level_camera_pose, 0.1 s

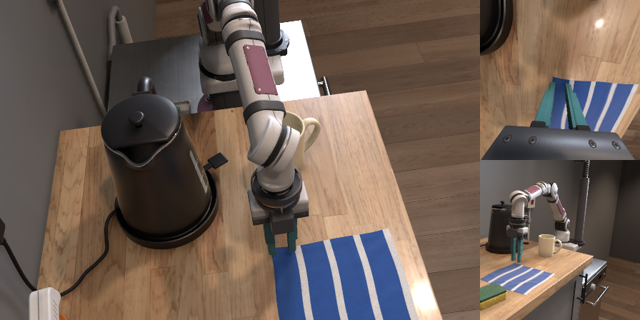R -9 787 465, 0 100 0, 99 0 13, 20. Camera 816, -7 77 63, 100 10 0
R498697366500600500599500513020

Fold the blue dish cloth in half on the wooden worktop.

R497698367
